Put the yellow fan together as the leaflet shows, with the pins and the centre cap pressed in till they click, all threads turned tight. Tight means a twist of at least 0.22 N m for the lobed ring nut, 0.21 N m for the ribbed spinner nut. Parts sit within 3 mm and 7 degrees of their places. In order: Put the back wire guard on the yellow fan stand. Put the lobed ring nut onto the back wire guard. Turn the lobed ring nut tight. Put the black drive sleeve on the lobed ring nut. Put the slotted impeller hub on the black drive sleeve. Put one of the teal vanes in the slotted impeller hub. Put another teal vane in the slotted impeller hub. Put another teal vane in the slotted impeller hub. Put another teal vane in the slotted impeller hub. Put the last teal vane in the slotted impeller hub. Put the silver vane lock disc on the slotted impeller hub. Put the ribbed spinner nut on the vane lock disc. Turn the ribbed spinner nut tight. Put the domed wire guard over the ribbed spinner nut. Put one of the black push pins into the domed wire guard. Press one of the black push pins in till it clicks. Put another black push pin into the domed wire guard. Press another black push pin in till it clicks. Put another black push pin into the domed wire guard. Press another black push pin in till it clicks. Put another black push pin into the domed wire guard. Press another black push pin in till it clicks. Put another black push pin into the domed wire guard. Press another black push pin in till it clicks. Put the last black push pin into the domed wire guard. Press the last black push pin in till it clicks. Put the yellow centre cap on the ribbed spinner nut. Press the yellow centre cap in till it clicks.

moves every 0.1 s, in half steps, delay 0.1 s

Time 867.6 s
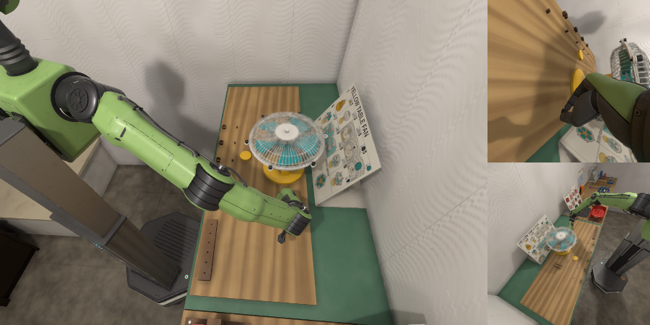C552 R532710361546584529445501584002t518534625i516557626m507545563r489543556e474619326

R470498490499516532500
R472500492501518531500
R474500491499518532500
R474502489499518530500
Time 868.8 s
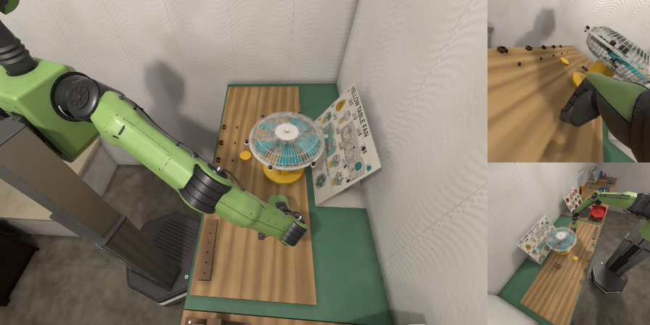C552 R514711354495598518489482598002t519534625i516557626m507545563r489543556e473617324

R474502491496522526500t500510497i502489496
R476502489497522526500
R474502489497522526500
R474504489498522528500
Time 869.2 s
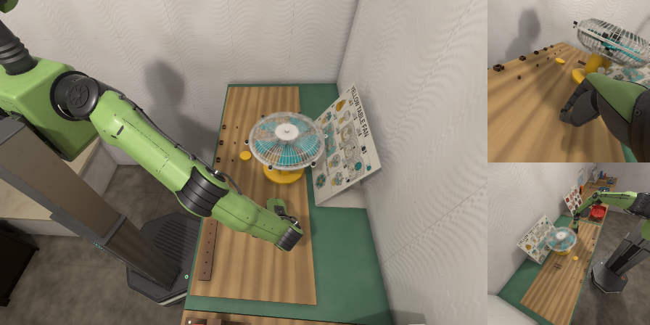C552 R507711351477596518511484598002t519534625i517557626m507545563r489543556e471617322

R476504491498522528500
R476504491496522526500
R476504489496522526500
R474502489497522526500
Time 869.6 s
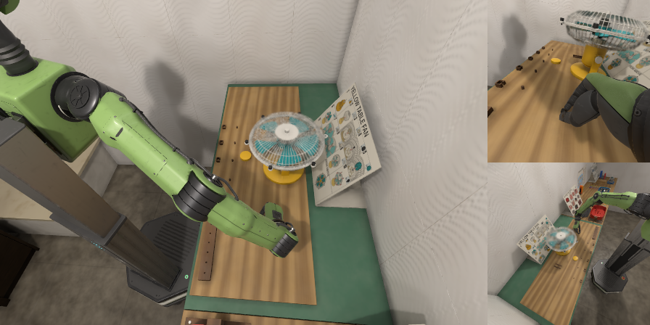C552 R501712349461590520530491595002t519534625i517557626m507545563r489543556e469619320

R474502489497522526500
R476504491497522524500
R479508492498520520500
R483512493498518513500
